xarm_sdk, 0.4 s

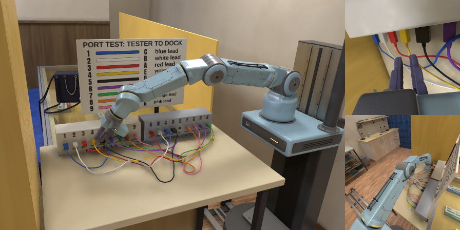R 877 -56 89, 55 -23 -80, -82 1 -57, 12. Base. Camera 1057 973 599, -39 -84 -38, -91 41 5
arm.set_servo_cartesian([877.0, -55.6, 89.5, -144.4, -10.8, -98.1])
arm.set_gripper_position(142)
base.move(0.0, 0.0, 0.0)

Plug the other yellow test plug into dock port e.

arm.set_servo_cartesian([835.7, -50.4, 90.4, -146.8, -9.5, -101.3])
arm.set_gripper_position(272)
